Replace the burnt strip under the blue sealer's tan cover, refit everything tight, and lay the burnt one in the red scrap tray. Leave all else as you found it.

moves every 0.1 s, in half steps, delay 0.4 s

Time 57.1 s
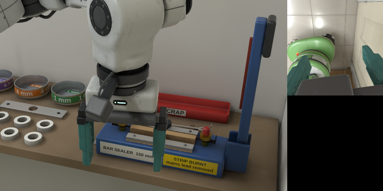C528 R498602383500600500599500490094e451553450

hold
R503498508
R506498524
R510496543500502500500
R513496559500504500500
R519494577500506500500
R522492594500508500500
R525490610500510500500e449504518
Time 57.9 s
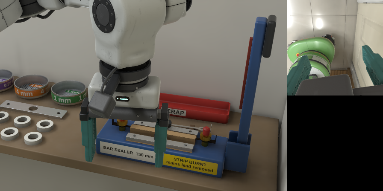C528 R499601386500600500599500490094e450553451

R528492618500510500500e453494514
R528492622502510500500e458474508
R530490622502510500500e468476505
R528488618502510498500e486488501
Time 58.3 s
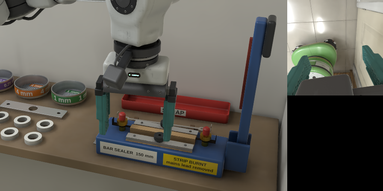C528 R503600404500600499599500484094e442556455

R527492610502510500500e496498500
R522492596502508500500e502500500
R521492579500506500500e506498498
R515494561
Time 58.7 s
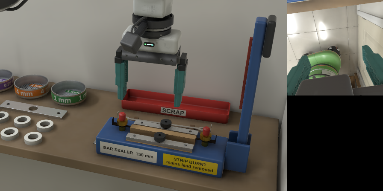C528 R510598430500600499597500477094e433553457

R512496543502502500500
R506496524
R503500508
hold
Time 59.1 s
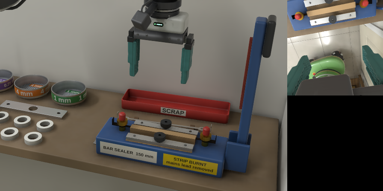C528 R514597449500600499596500472094e433553457

hold
hold
hold
R500500500500506500460
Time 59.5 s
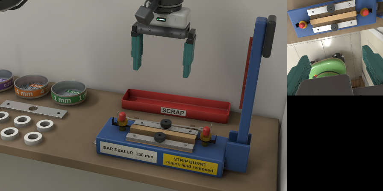C528 R515596454500600500596500471094e434553456

R502516506500528500460
R503534510500554498460
R503548510500582500500e497532506
R501552508500600500460e498526504
R502554504500608500460e498532504
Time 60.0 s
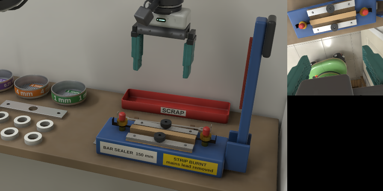C528 R515597454500600500595500467094e434553456

R500552502500610500465e498536504
R502546502500610498500e498526502
R500548502500610500500e496526502
R500546502500610500500e498528500
